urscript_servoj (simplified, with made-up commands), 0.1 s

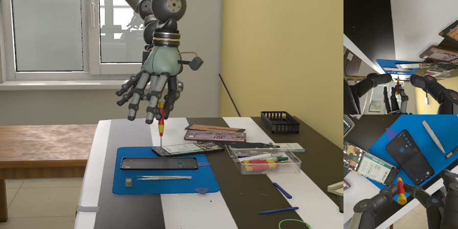R joints 90 -1 -113 106 -70 -2 -38, 348 33 806, -7 -7 -100, -59 -80 10, 5, tips 0 -13 144, 23 78 145, 0 10 146, -23 78 145. L joints 77 80 -120 112 -29 24 -63, 348 263 786, 0 -71 -70, 100 0 0, 29, tips 0 25 129, 23 -102 129, 0 -22 131, -23 -103 129. Torso joints 726. Base. Camera 307 -1061 1051, 6 97 -22, 100 -6 0
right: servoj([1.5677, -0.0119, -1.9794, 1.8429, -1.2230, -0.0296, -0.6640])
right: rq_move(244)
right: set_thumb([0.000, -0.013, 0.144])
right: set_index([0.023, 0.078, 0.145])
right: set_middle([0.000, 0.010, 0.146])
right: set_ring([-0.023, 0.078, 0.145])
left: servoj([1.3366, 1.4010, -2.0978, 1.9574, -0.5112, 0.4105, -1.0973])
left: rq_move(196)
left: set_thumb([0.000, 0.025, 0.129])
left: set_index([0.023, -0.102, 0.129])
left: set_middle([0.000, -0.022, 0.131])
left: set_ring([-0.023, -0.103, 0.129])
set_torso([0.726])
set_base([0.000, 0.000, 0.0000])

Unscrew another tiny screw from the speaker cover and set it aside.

right: servoj([1.5056, 0.0508, -1.9151, 1.8443, -1.2579, -0.0610, -0.2143])
right: rq_move(255)
right: set_thumb([0.000, 0.005, 0.135])
right: set_middle([0.000, -0.019, 0.128])
left: servoj([1.3354, 1.3999, -2.0986, 1.9561, -0.5103, 0.4110, -1.0979])
left: set_middle([0.000, -0.022, 0.130])
left: set_ring([-0.023, -0.102, 0.130])
